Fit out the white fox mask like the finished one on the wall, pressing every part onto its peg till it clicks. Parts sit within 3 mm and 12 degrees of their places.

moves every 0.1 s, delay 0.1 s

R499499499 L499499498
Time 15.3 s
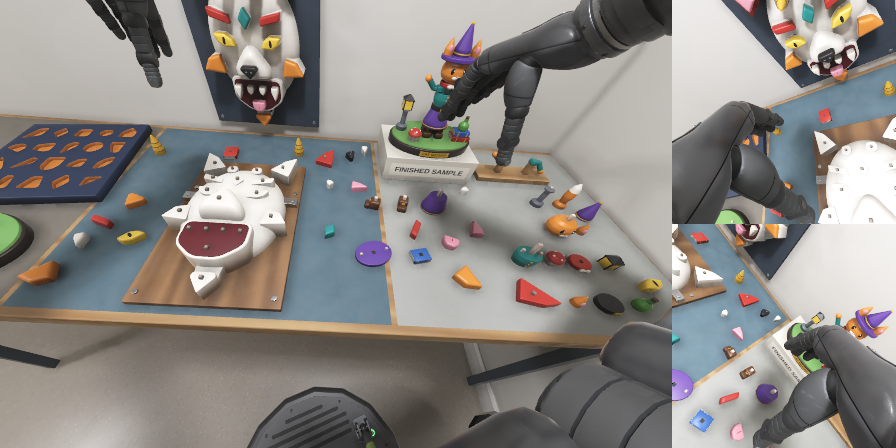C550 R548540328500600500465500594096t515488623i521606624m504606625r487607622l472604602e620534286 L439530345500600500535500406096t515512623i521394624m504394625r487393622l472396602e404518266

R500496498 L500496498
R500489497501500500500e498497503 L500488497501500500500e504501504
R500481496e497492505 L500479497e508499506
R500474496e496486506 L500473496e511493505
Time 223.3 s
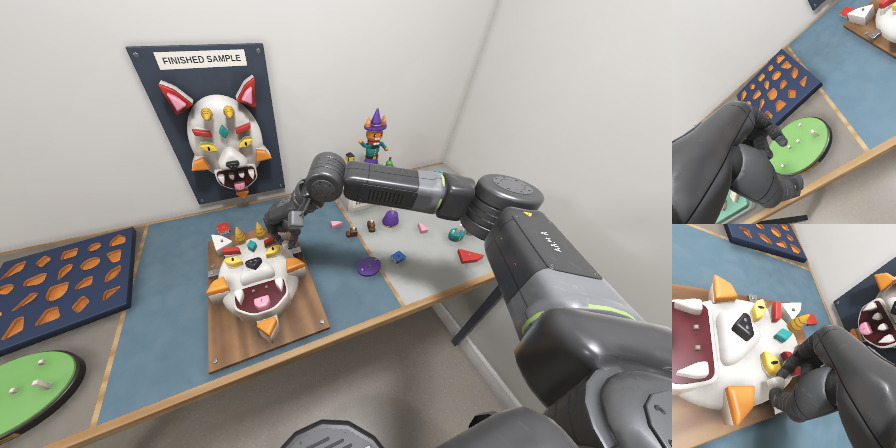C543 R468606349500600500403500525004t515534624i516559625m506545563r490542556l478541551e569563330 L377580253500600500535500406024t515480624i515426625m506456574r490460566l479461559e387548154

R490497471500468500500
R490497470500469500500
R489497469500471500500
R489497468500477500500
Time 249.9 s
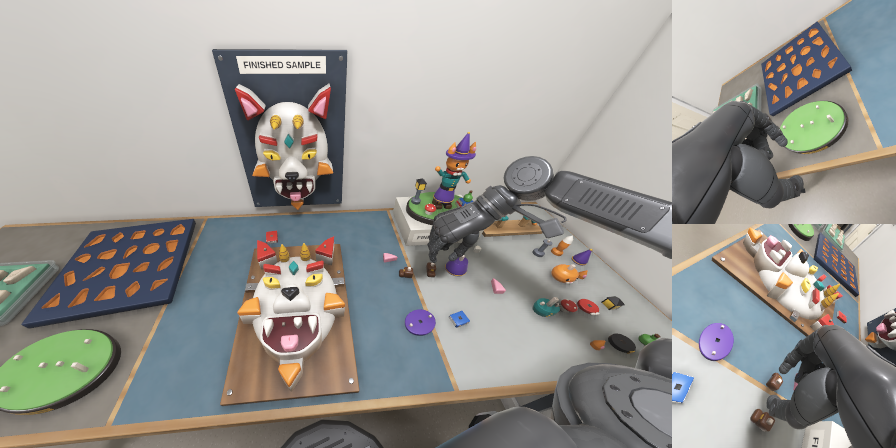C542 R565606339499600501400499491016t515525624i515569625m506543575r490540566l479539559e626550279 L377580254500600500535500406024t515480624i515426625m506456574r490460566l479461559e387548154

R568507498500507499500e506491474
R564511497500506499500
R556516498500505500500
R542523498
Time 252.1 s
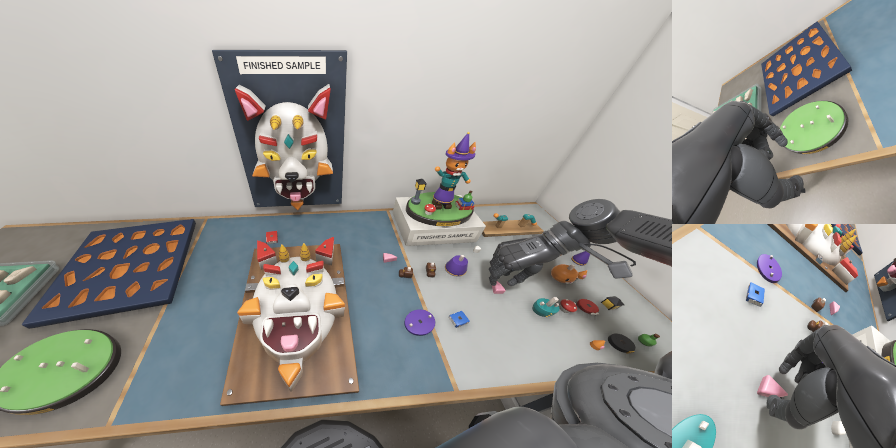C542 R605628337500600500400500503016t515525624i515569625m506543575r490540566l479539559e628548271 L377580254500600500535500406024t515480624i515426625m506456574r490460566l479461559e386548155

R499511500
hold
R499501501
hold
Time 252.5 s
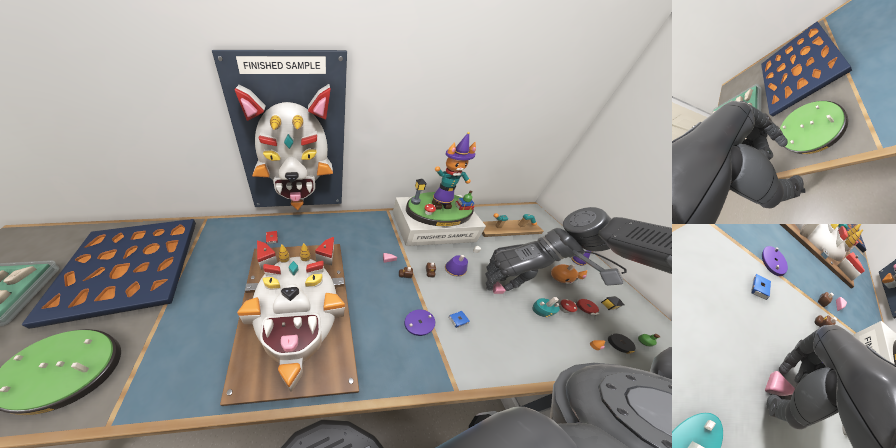C542 R605632337500600500400500503016t515525624i515569625m506543575r490540566l479539559e628549273 L377580254500600500535500406024t515480624i515426625m506456574r490460566l479461559e386548155

Rt501504500i500496500
Rt500509500i500491500
Rt500502500i500497500m500500499r500500499
Rr500500499
Rt500501499i500497499
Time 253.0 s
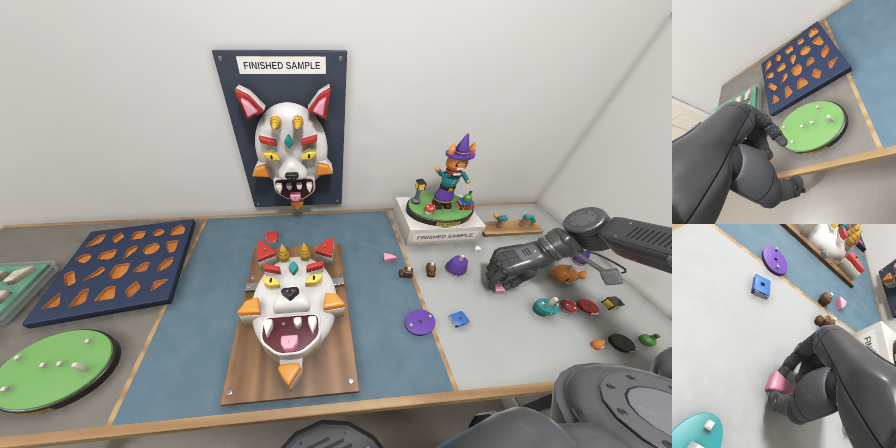C542 R605632337500600500400500503010t515529624i515564625m506543574r490540566l479539559e628549273 L377580254500600500535500406024t515480624i515426625m506456574r490460566l479461559e386548155

Rt501505499i501494499m500500498r500500498l500501498
Rt501506499i501493499m500500497r500500497l501500497
Rt500504499i500496499m500500497l501500497
Rm500500497r500500497l501500498
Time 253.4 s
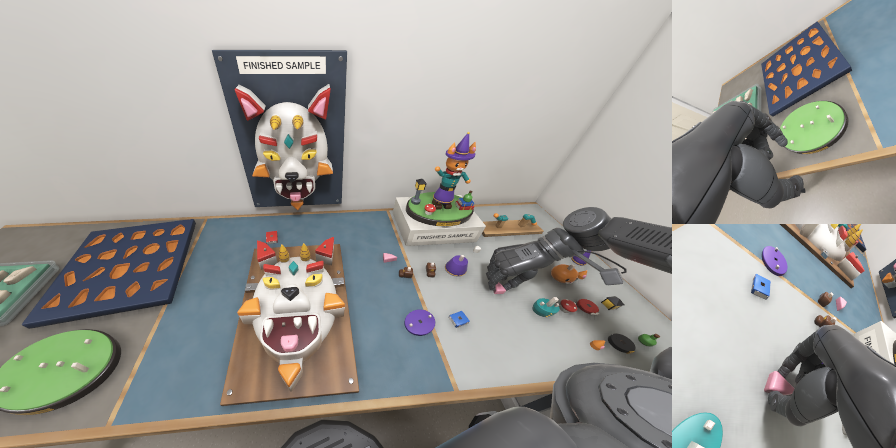C542 R605632337500600500400500503008t515530624i516562625m507543572r490540563l479539557e628549273 L377580254500600500535500406024t515480624i515426625m506456574r490460566l479461559e386548155

Rm500500497l500501498
Rt501505499i501496499m500500497r500501498
R499498501m500500497r500501498l500501498
R499486501m500501498
R499472501i500495499r500501498
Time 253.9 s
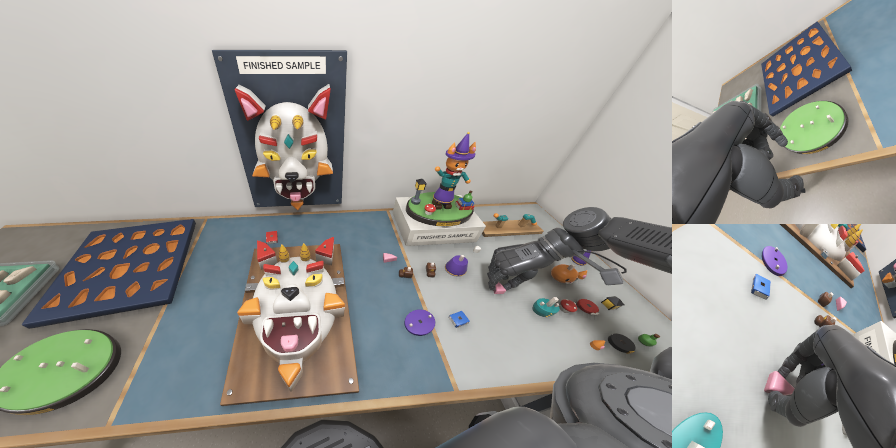C542 R605632337500600500400500503008t515530624i516562625m507544568r490541561l479540555e628549273 L377580254500600500535500406024t515480624i515426625m506456574r490460566l479461559e386548155

R497458501500499500500t500505499m500500499l500500499
R490453501500498500500m500500499
R470457502500496500500t500506499i501494498r499501499
R449468503500494500500i501493498m500500499
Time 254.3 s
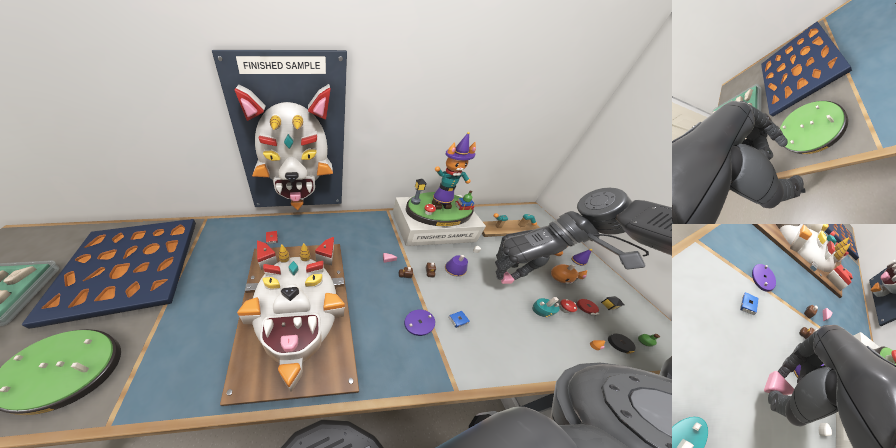C542 R604618337500600500400500501008t515530624i515562625m507544566r490542559l479541553e629546268 L377580254500600500535500406024t515480624i515426625m506456574r490460566l479461559e386548155

R433480504500493500500t500507499m500500499r500501499l500501499
R428488505500493500500r500501499
R427492505499493501500t501508498m500501499
R428492505499493501500i501493498m500501498r500500499l500500499
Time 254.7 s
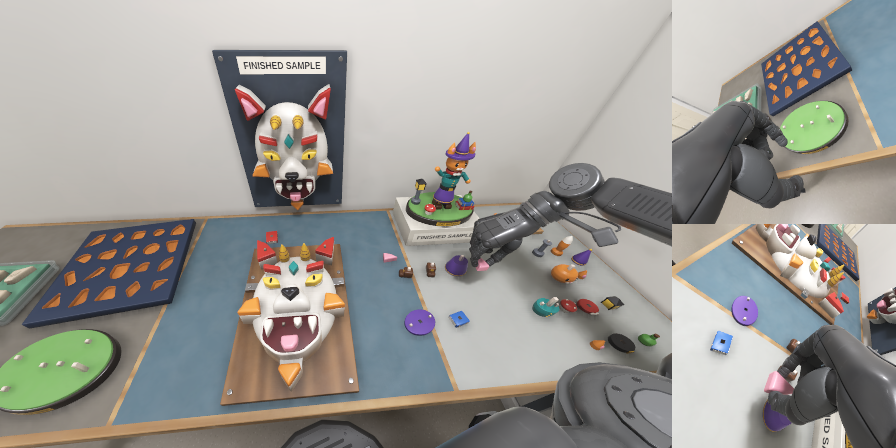C542 R581608338501600501400501493008t515530624i515562625m507544565r490543558l478541552e628548272 L377580254500600500535500406024t515480624i515426625m506456574r490460566l479461559e386548155

R428492504500493500500t501508498i501492498r500500498
R427492504500493500500t501508498
R427492504500494501500
R428492505500494501500t501509498i502491498e471517547
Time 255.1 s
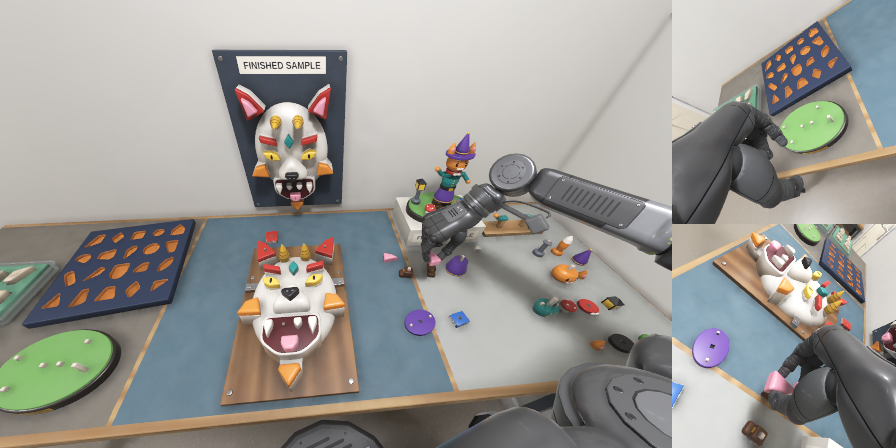C542 R552605339501600500401501483008t515531624i515562625m507545563r490543556l478541551e623555288 L377580254500600500535500406024t515480624i515426625m506456574r490460566l479461559e387548154

R428492505501493500500i502491497e465512549
R429493504500493500500
R428493504500493500500
R428492504500493501500
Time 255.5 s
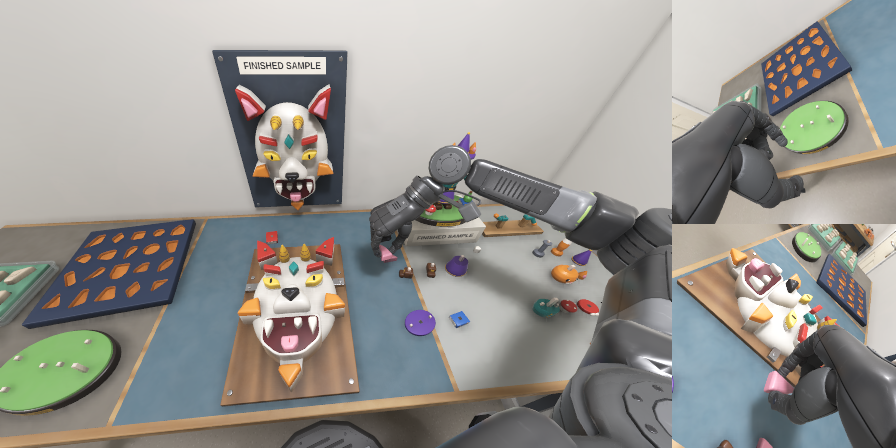C542 R524602340501600500403501474008t515530624i516562625m507545563r490543556l478541551e609561307 L377580254500600500535500406024t515480624i515426625m506456574r490460566l479461559e387548154

R428492505501493501500
R429493505500494501500e439501536
R428493504500493500500
R429493504500493500500
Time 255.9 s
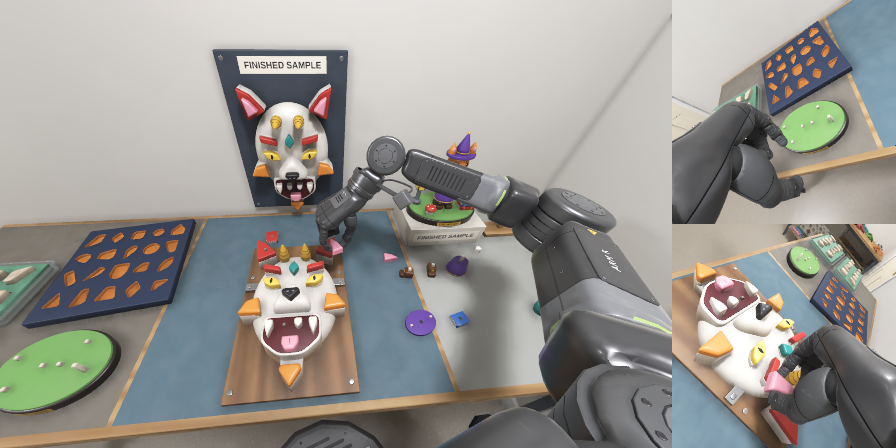C542 R495599342500600500406500465008t515530624i516562625m507545563r490543556l478541551e586564324 L377580253500600500535500406024t515480624i515426625m506456574r490460566l479461559e387548154

R431496507501493501500
R433500512501494501500
R443508519501495501500e436498507
R455515525500496500500
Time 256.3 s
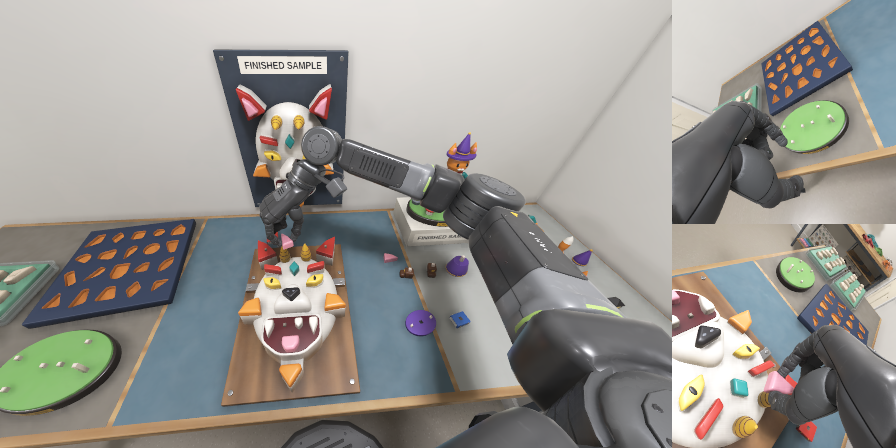C542 R467598345500600500410500456008t515530624i516562625m507545563r490543556l478541551e558563332 L377580254500600500535500406024t515480624i515426625m506456574r490460566l479461559e387548154

R469519529
R480519526501499501500
R491513517
R498505507
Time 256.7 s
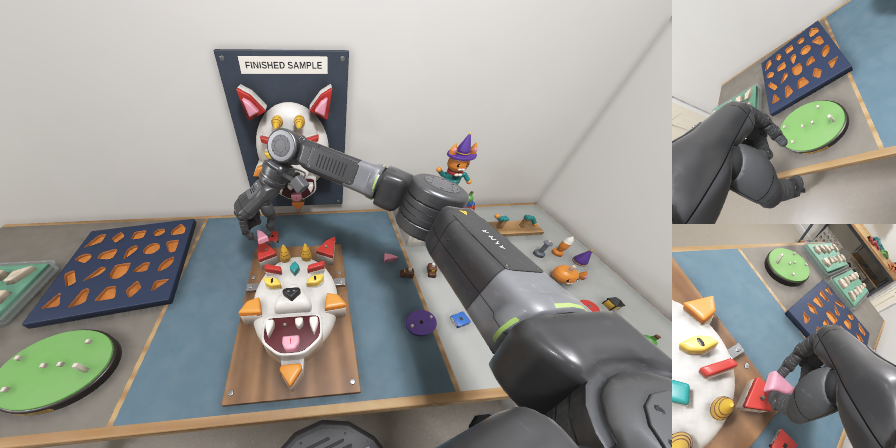C542 R453605354501600500412501453008t515530624i516562625m507545563r490543556l478541551e539564332 L377580254500600500535500406024t515480624i515426625m506456574r490460566l479461559e388548154

hold
hold
hold
hold
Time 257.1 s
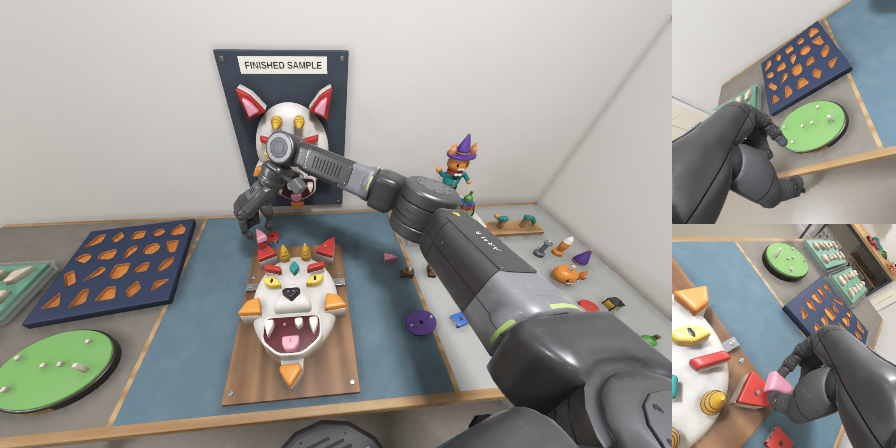C542 R452606356500600501412500453008t515530624i516562625m507545563r490543556l478541551e537565331 L377580254500600500535500406024t515480624i515426625m506456574r490460566l479461559e387548154

hold
R503500500
hold
hold
hold
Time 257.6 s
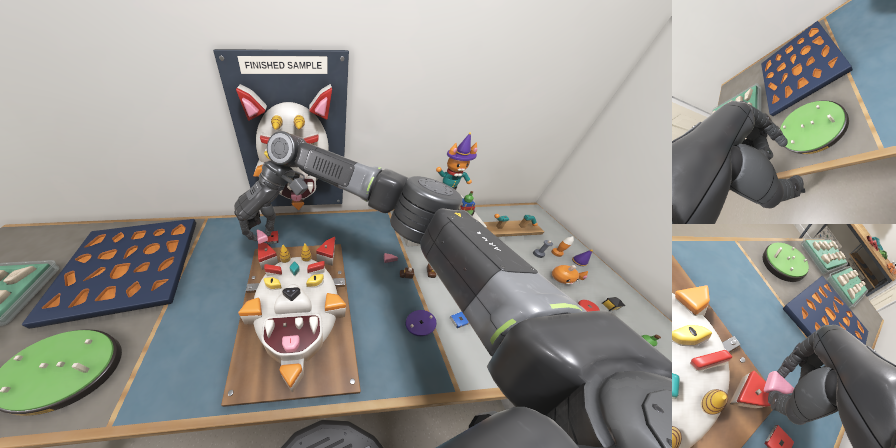C542 R452606356500600501412500453008t515530624i516562625m507545563r490543556l478541551e538565331 L377580254500600500535500406024t515480624i515426625m506456574r490460566l479461559e387548154

R501509500500501501500t502510497i500492498
R501519500500502501500
R502522500
R502516501
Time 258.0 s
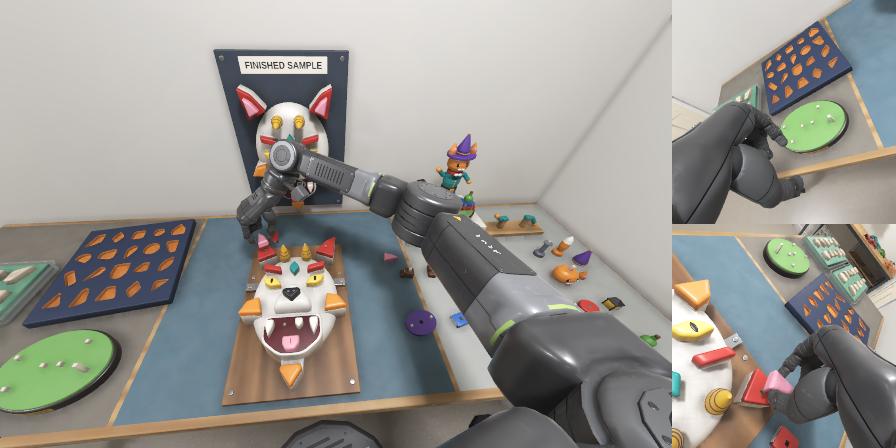C542 R452611356499600500411500454008t516531624i515563625m507545563r490543556l478541551e539567331 L377580254500600500535500406024t515480624i515426625m506456574r490460566l479461559e387548154

R501511501
R501507500t501508498i502490497
R500505500
R501504500
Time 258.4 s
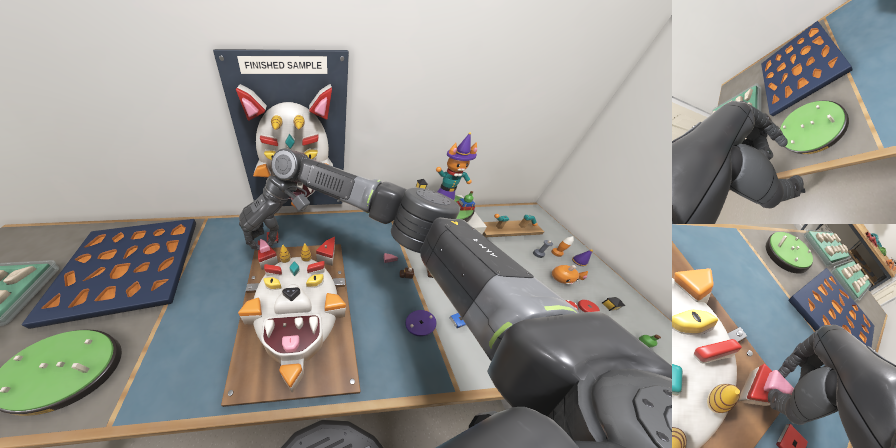C542 R452615356499600501411500454008t516531624i515562625m507545563r490543556l478541551e539570331 L377580254500600500535500406024t515480624i515426625m506456574r490460566l479461559e388548154

R501504500
R501504500
R501503500
hold
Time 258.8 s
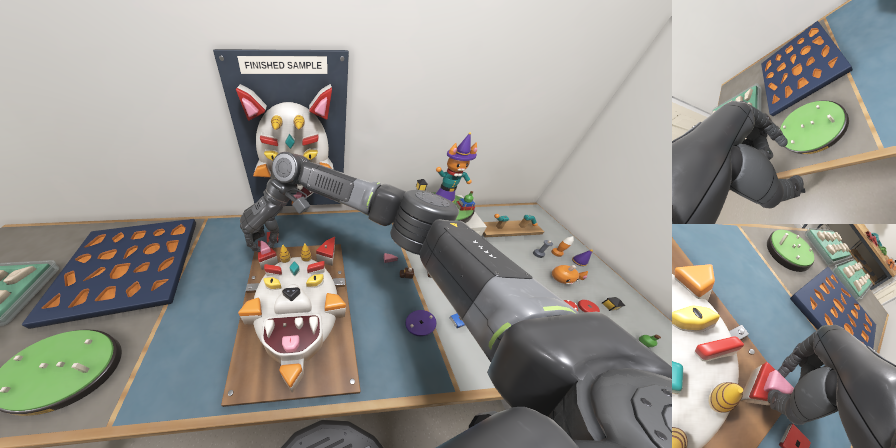C542 R452617356499600501411500454008t516531624i516562625m507545563r490543556l478541551e538571330 L377580254500600500535500406024t515480624i515426625m506456574r490460566l479461559e387548154

hold
R501500500t500504499i500496499
Rt501500500i500500501
R501499500t500499500i500501500
Rt500499500i500502500
Rt500498500i500502499
Rt500497500i500503500
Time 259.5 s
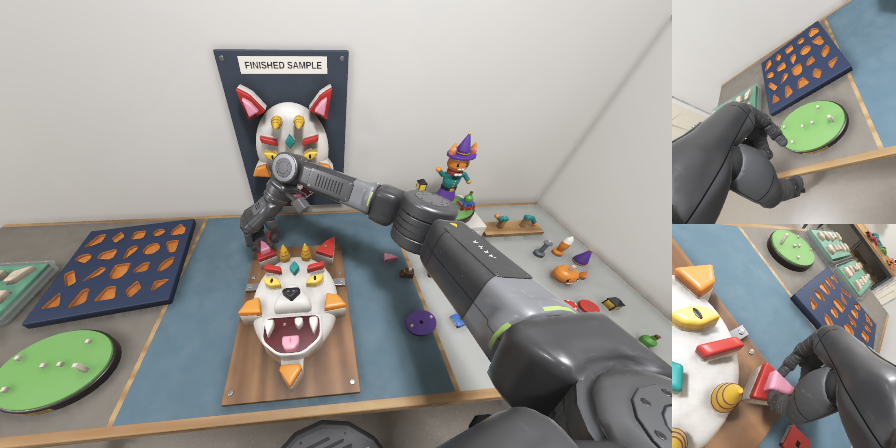C542 R452617356499600501411500454011t516529624i516564625m507545563r490543556l478541551e538571330 L377580254500600500535500406024t515480624i515426625m506456574r490460566l479461559e387548154

Rt500495500i500505500m500499504r500500503l500500502
Rm500500506r500499504l501497503
Rm500500506r500498507l501498505
Rm499500506l500499502
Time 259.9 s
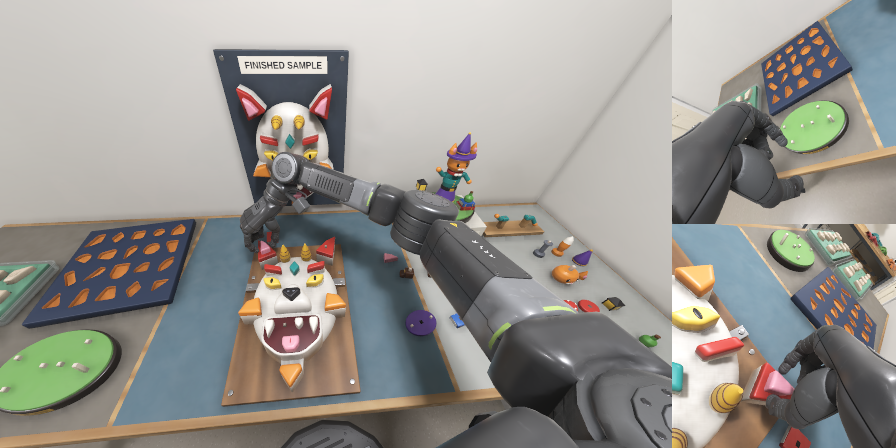C542 R452617356499600501411500454017t516524624i516569625m507545568r490542559l478540554e538571330 L377580254500600500535500406024t515480624i515426625m506456574r490460566l479461559e387548154

R501495500m499499505r500500503l500500502
R501491500t499503500i499498500m500499504r500499504l501500504e502493501
R501488500t499504500i499495500l501500504e501491502
R502489500t500504500
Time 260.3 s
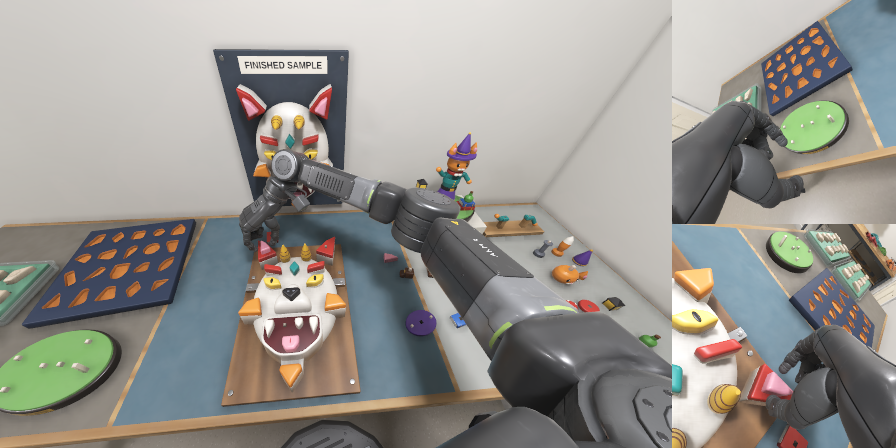C542 R452615356499600501411500454016t515525624i515569625m506544573r490540565l479539558e539570331 L377580254500600500535500406024t515480624i515426625m506456574r490460566l479461559e387548154

R501492500t500504500i500495500l500500501
R501495500499500499500t500504500i501494500
Ri501494500
R501500500t500503500i501494500
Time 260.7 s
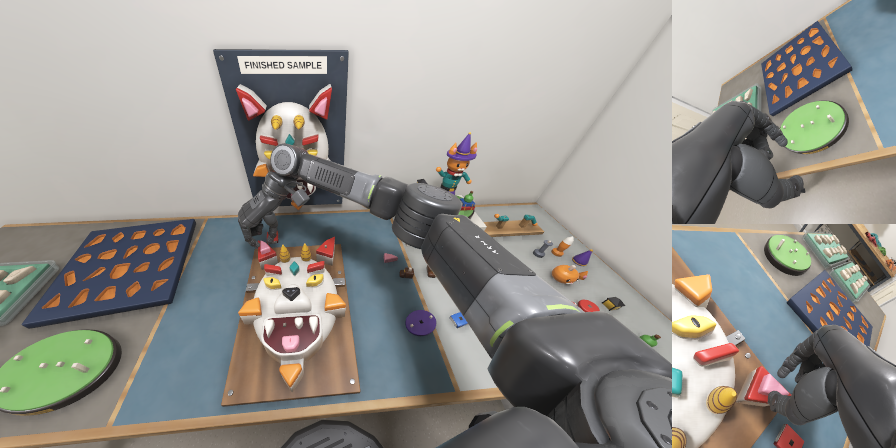C542 R452612356500600500411500454008t515530624i515562626m507544574r490540566l479539560e539568331 L377580254500600500535500406024t515480624i515426625m506456574r490460566l479461559e387548154

Rt500503500i500494500
R501502501t500504500i500495500
R501503501t500504500i501494500
R501504500t500504500i501495499
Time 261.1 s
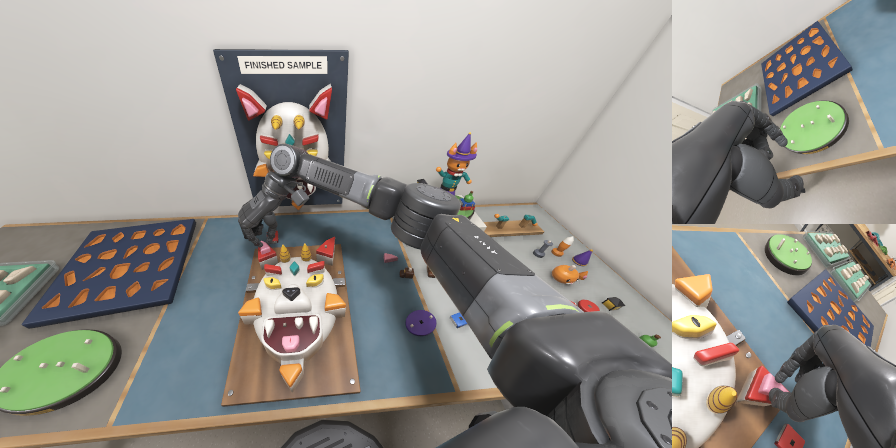C542 R452613356500600500411500454000t515534624i516555626m507544574r490540566l479539560e538568331 L377580254500600500535500406024t515480624i515426625m506456574r490460566l479461559e387548154

R501505500t500504500
R501508500t500504500i500499499
R502511500t500504500
R503514501t500502500i500501500
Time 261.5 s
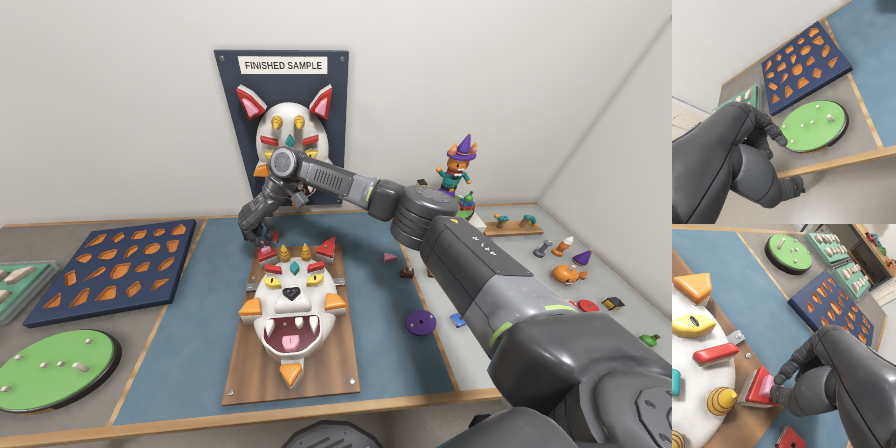C542 R452614356500600500411500454000t515537625i517553625m507544574r490540566l479539560e538569331 L377580254500600500535500406024t515480624i515426625m506456574r490460566l479461559e387548154

R503516501t501504499i501496499r500501499l500500499
R502519501t501508497i501491497m500500497r500500497l500500497
Rt502509496i502489496l501500497
Rm500500497r500500497
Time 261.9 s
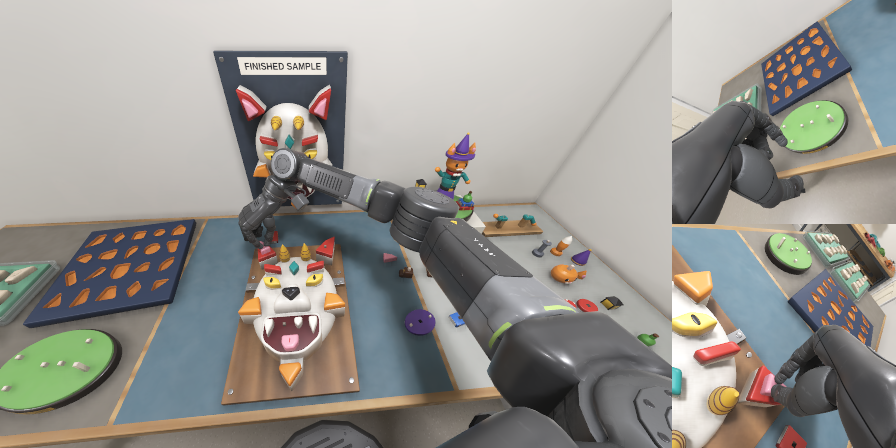C542 R451615357499600500411499454000t514538624i516554626m507544572r490540565l479539558e537569332 L377580254500600500535500406024t515480624i515426625m506456574r490460566l479461559e387548155

Rm500500497r500500497l501501497
Rm500500497r500500497
hold
R506508501500501499500t501509497i501493497
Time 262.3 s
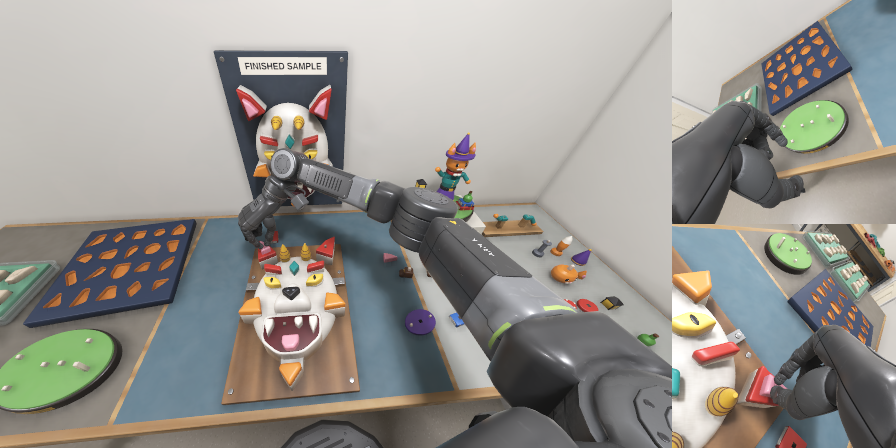C542 R451615357499600500411499454000t515537624i517553625m507544569r490540561l479540555e537570331 L377580254500600500535500406024t515480624i515426625m506456574r490460566l479461559e387548155

R511492501500503499500t501501499i500502499m500500502r500500502l501500502
R521482502499507499500t501491501i499512500m500500505l500499504
R535480503500514499500t500485502i499513500m499500505e545489504
R545485503500521500500m500499503r500500502l500499503e558491501
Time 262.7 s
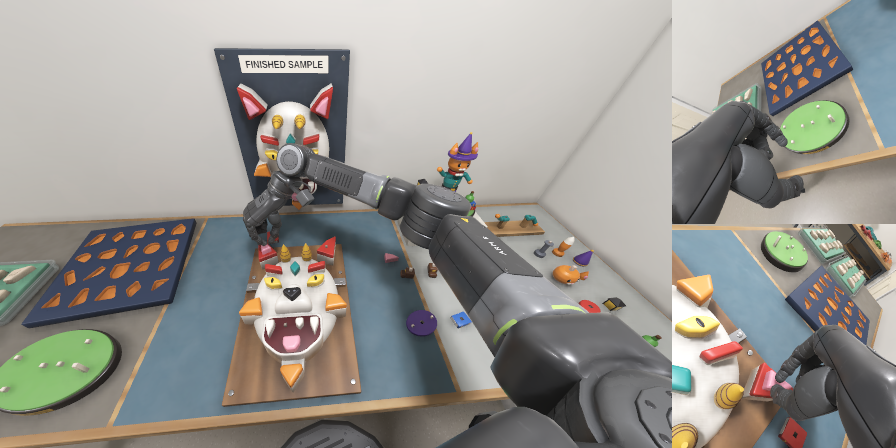C543 R457611356500600500408500460002t515534624i516559625m507544571r490540563l479539557e543568331 L378580254500600500535500406024t515480624i515426625m506456574r490460566l479461559e388548154

R549489502500527500500m500500502r500500502l500500502e564492496
R548491502499529500500m500500501e561492492
R547491502499530500500r500500502
R546492503500530500500
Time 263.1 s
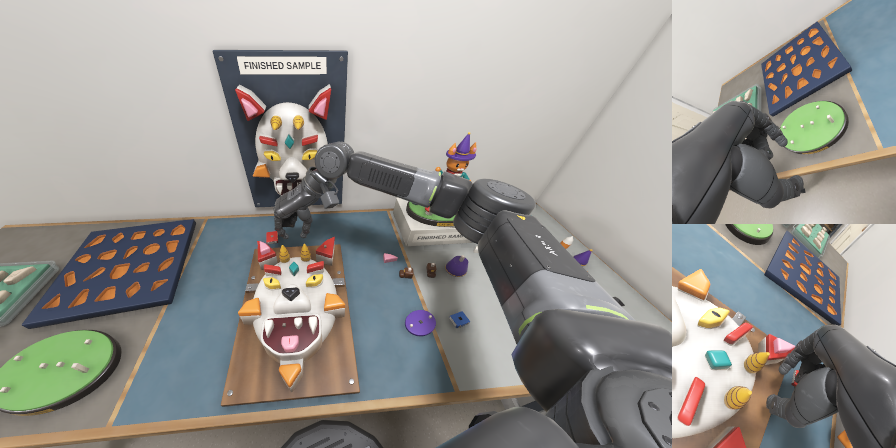C542 R475607357500600500400500496016t515525625i515569626m506543574r490540565l479539559e566565330 L377580254500600500535500406024t515480624i515426625m506456574r490460566l479461559e387547154

R547491503500531500500
R547491503500530500500
R548491503499530500500
R548492504499530500500
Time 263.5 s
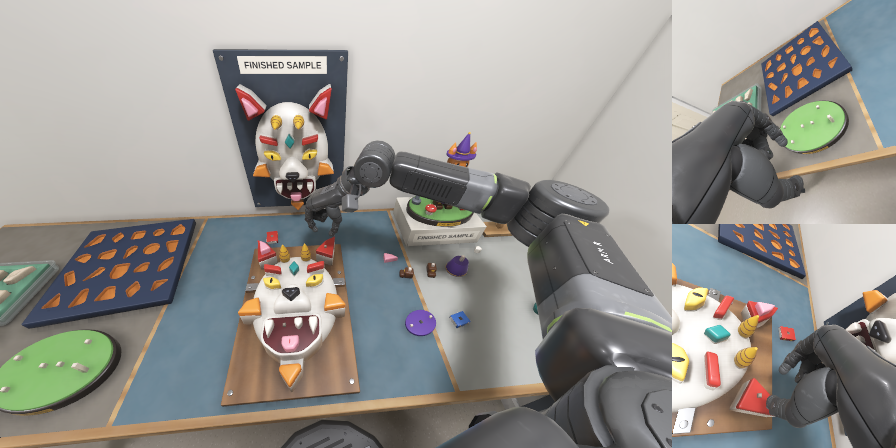C542 R494603358500600501407500537017t515525625i515569626m506543574r491540566l479539560e587561324 L377580254500600500535500406024t515480624i515426625m506456574r490460566l479461559e387548154

R547492504499530500500
R546492503500530500500
R546491503500530500500
R547493503500531500500
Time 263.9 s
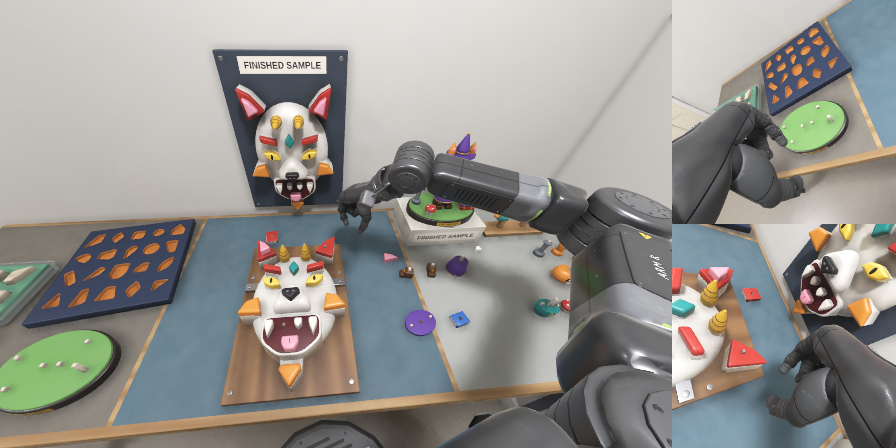C542 R512600359500600501429499571017t515525625i515569626m506543574r491540566l479539560e601559315 L377580254500600500535500406024t515480624i515426625m506456574r490460566l479461559e387548154

R548497504499531500500
R544506504499530500500
R539518504499530499500
R530530503500529499500e507502492
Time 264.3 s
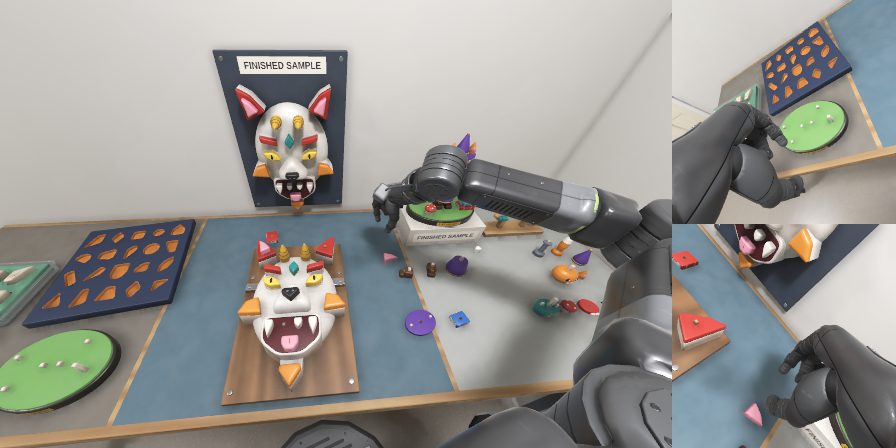C542 R530600361499600500465500594017t515525625i515569626m506543574r491540566l479539560e611557306 L377580254500600500535500406024t515480624i515426625m506456574r490460566l479461559e387548154

R519540502500526499500
R508541501500520500500
R502540501499513500500
R500528501500507500500
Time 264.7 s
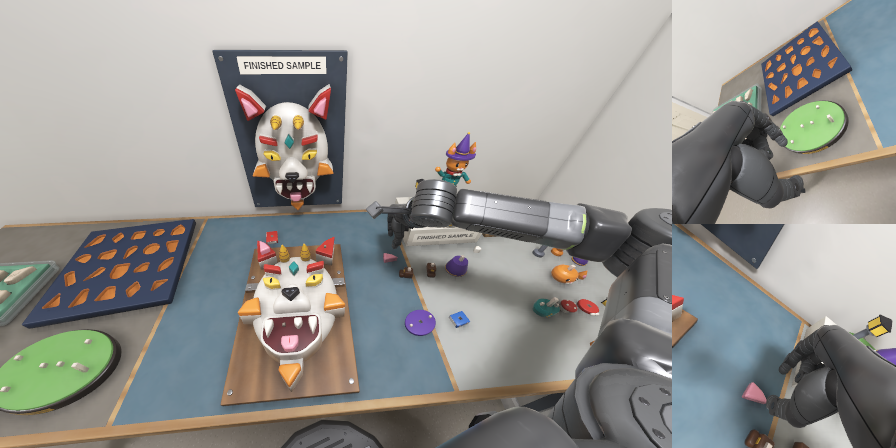C542 R537615361500600500497500600017t515525625i515569626m506543574r491540566l479539560e611560304 L377580254500600500535500406024t515480624i515426625m506456574r490460566l479461559e387548154

R499514501
hold
hold
hold
hold
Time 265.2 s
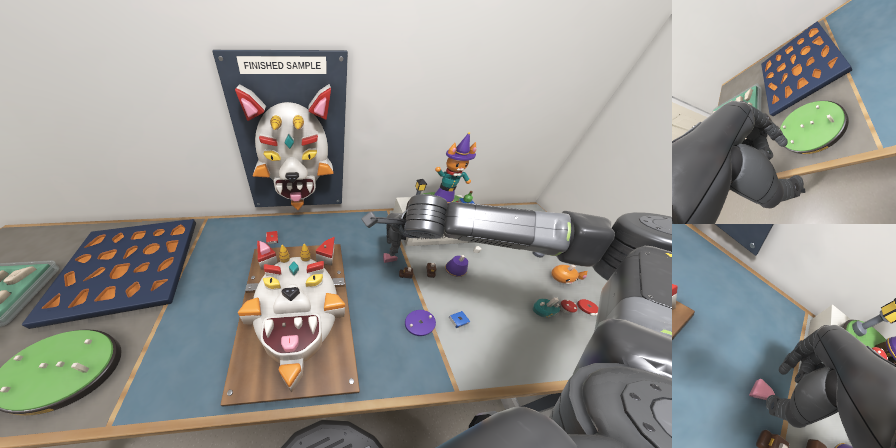C542 R537621361500600500500500600017t515525625i515569626m506543574r491540566l479539560e610562306 L377580254500600500535500406024t515480624i515426625m506456574r490460566l479461559e387548154

R500500501
hold
R499500501
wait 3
R500510501
R500520501500499500500
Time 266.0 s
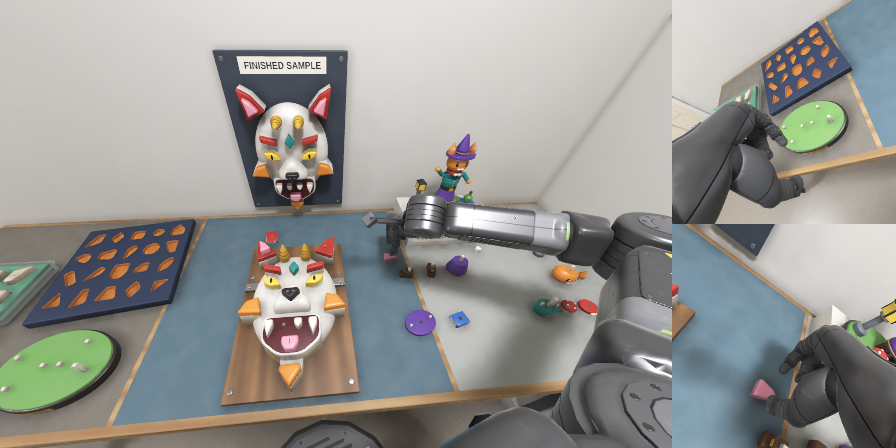C542 R537621361500600500500500600017t515525625i515569626m506543574r491540566l479539560e610563306 L377580254500600500535500406024t515480624i515426625m506456574r490460566l479461559e387548154

R501525501
R500521501
R500517501
R500512501
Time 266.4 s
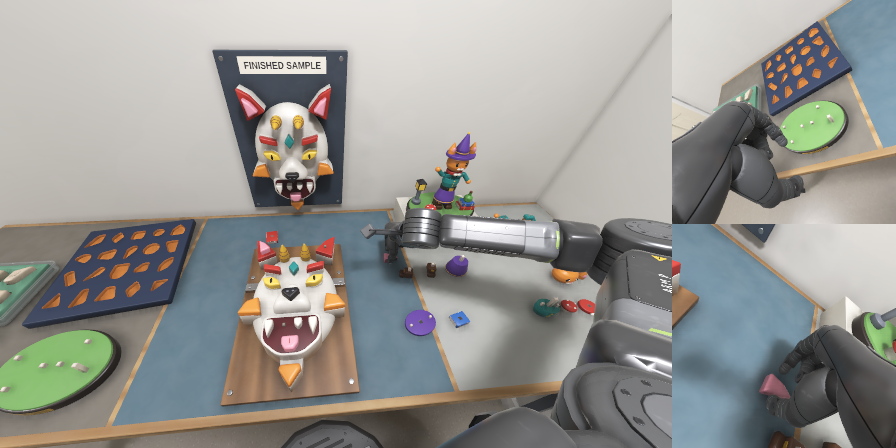C542 R537630361500600500500500600017t515525625i515569626m506543574r491540566l479539560e609565306 L377580254500600500535500406024t515480624i515426625m506456574r490460566l479461559e387548154

R500506501
hold
hold
Rt500504500i500496500
Rt500506500i500494500
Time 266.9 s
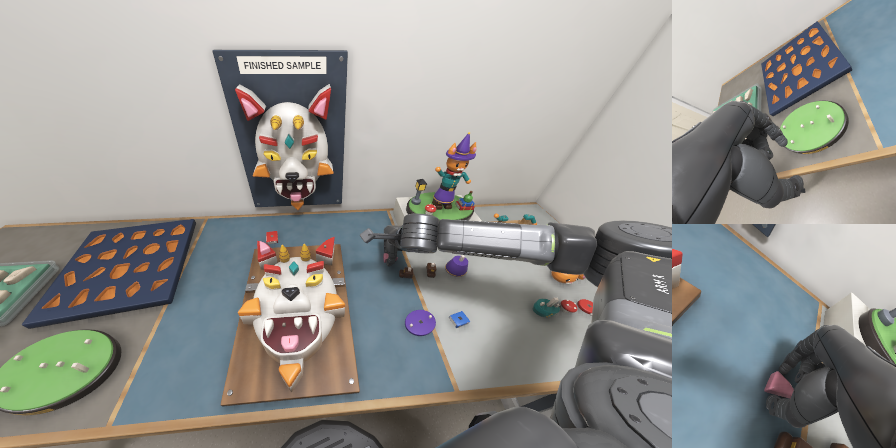C542 R537632361500600500500500600017t515525625i515569626m506543574r491540566l479539560e609566306 L377580254500600500535500406024t515480624i515426625m506456574r490460566l479461559e387548154

Rt500506500i500494500
Rt500505500i500494500
Rt500502499i500497499
Rt501506498i501493498m500500499r500501499l500500499
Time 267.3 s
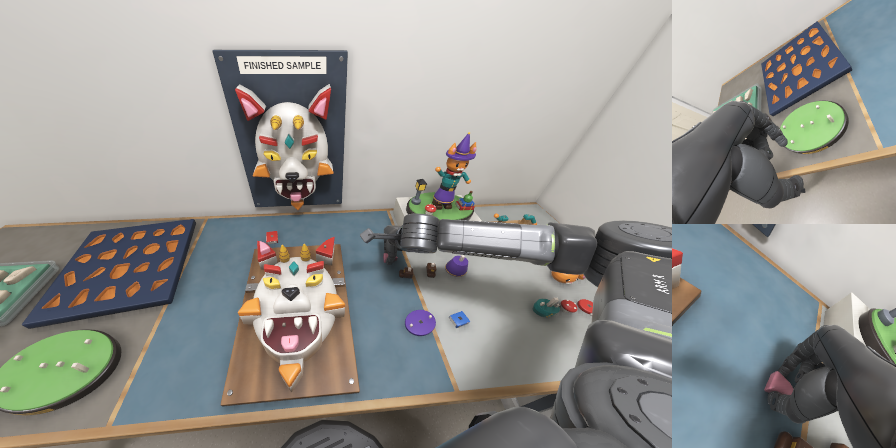C542 R537632361500600500500500600009t515530625i515564626m506543574r491540566l479539560e609566306 L377580254500600500535500406024t515480624i515426625m506456574r490460566l479461559e387548154

Rt501508497i501492497m500500497r500500497l500500497
Rt501509498i501492498
Rm500500497r500500497
Rm500500497r500500497l501501498
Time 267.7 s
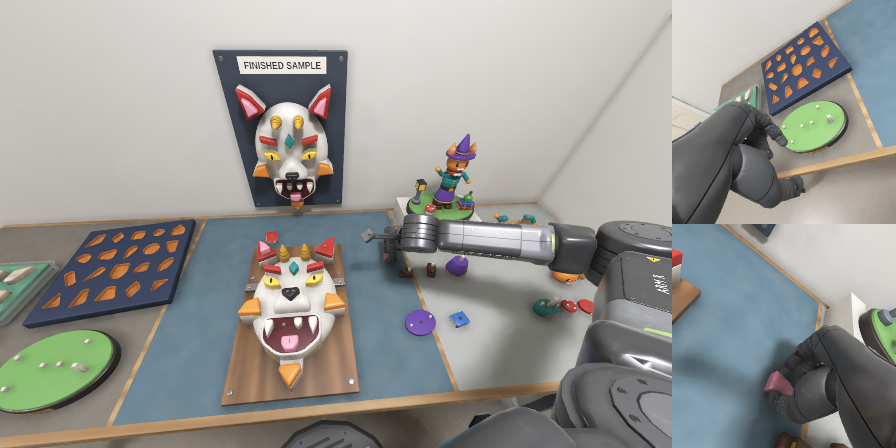C542 R537632361500600500500500600008t515530624i515562625m506544572r491540564l479539557e609566306 L377580254500600500535500406024t515480624i515426625m506456574r490460566l479461559e387548154

Ri501492498m500500497l501501498
Rm500500497r500500497l501501498
R500493501t501509498i502491498m500500497r499500497l500500498
R500482501i502491497m500500497l500500498
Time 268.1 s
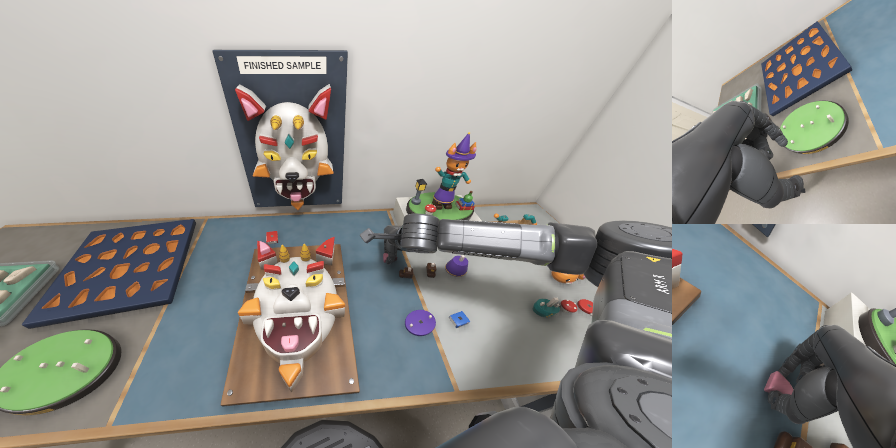C542 R537632361500600500500500600008t515531624i515562626m506544568r491540560l479540555e609566306 L377580254500600500535500406024t515480624i515426625m506456574r490460566l479461559e387548154

R498470501500495500500m500500497r500501498l500500498
R493465500499486500500m500500497r500501498l500501498
R485467500499477500500t501510497i501491497e505486497
R476475500500473500500m500501498r500501499e499489503
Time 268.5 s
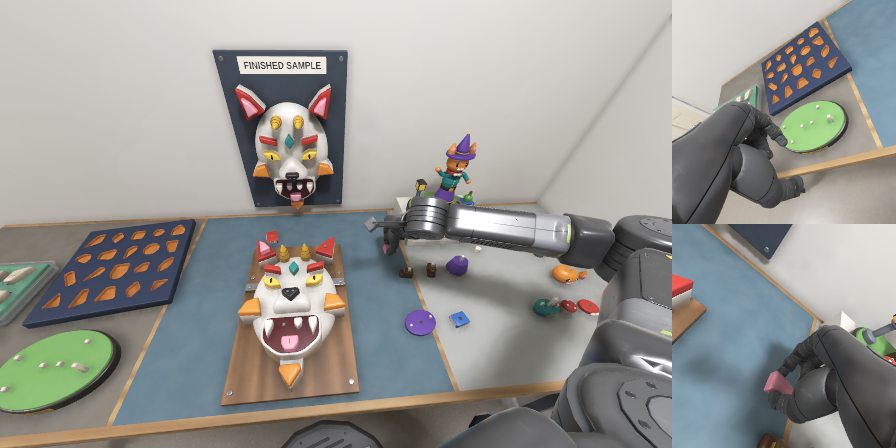C542 R535620361500600500488500599008t515531625i516562625m507544564r490541557l479541552e610563305 L377580254500600500535500406024t515480624i515426625m506456574r490460566l479461559e387548154

R468483500500471500500l500501499
R464487500500470500500i501490497r500502499
R463489500500470500500t501510497
R464491500500470500500
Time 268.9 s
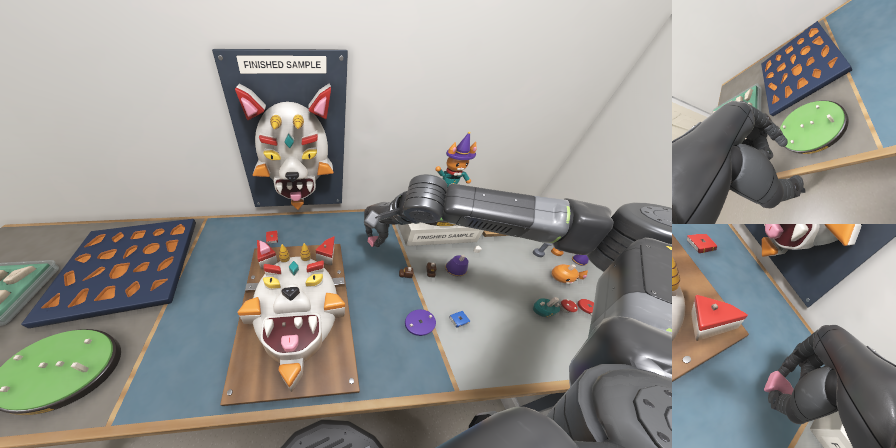C542 R523613361500600500450500586008t515531624i516562625m507545563r490542556l478542551e608560308 L377580253500600500535500406024t515480624i515426625m506456574r490460566l479461559e387548154

R464491499500470500500
R463490500500470501500
R463491499500470501500
R464491500500471500500
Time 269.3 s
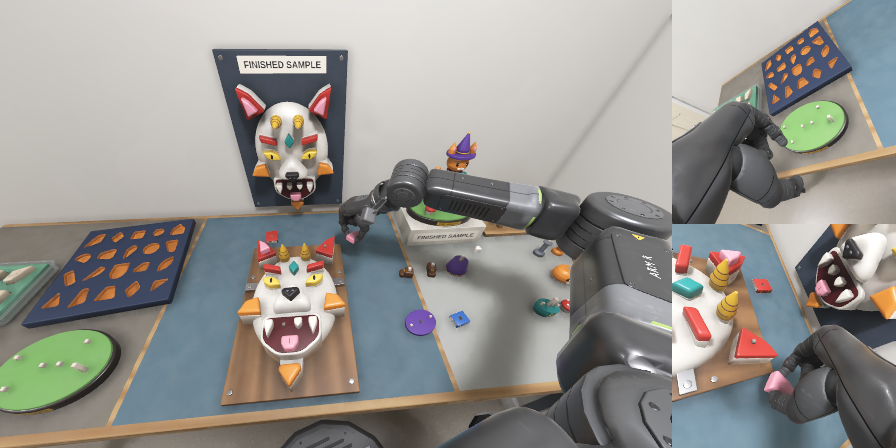C542 R508610360500600500420500559008t515531624i515562625m507545563r490543556l478542551e601560314 L377580253500600500535500406024t515480624i515426625m506456574r490460566l479461559e387548154

R464491499500475500500e472499519
R466491500500483500500e471498518
R475494499500492500500e480496512
R487497500e489499506
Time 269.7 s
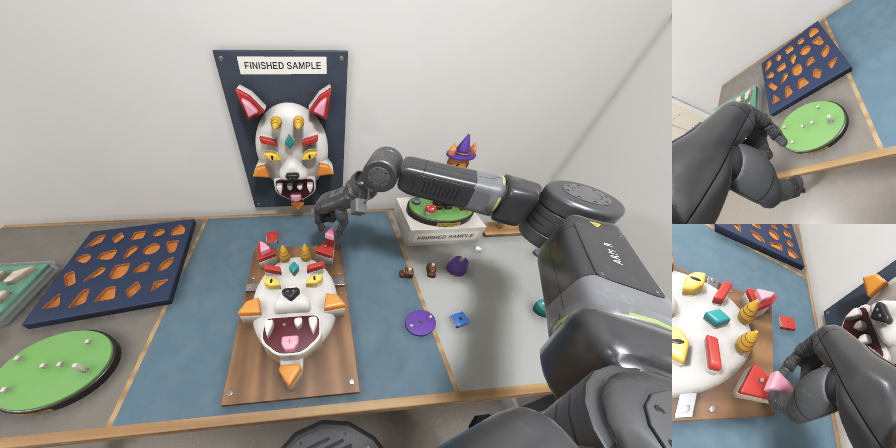C542 R494607360500600500406500533008t515531624i515562625m507545563r490543556l478542551e590560322 L377580254500600500535500406024t515480624i515426625m506456574r490460566l479461559e387548154

hold
hold
hold
hold
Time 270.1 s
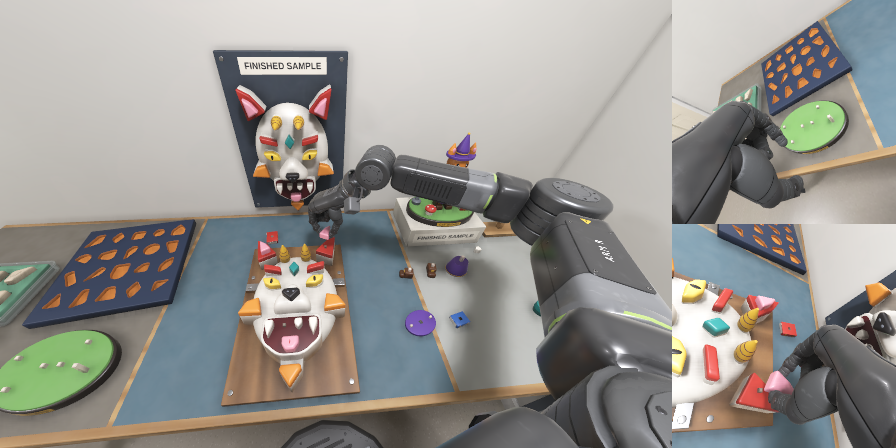C542 R492606360500600500405500532008t515531624i515562625m507545563r490543556l478542551e587560324 L377580254500600500535500406024t515480624i515426625m506456574r490460566l479461559e387548154

hold
R501510500500500501500
R501519500
R502522499
R501517500
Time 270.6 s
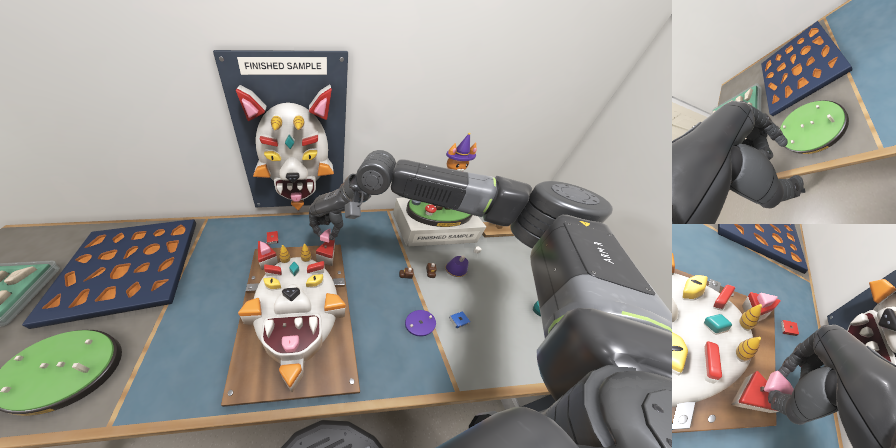C542 R493610360499600500405499532008t515531624i515562625m507545563r490543556l478542551e588562323 L377580254500600500535500406024t515480624i515426625m506456574r490460566l479461559e387548154

R501512501
R500508501
R500505501
R500504500
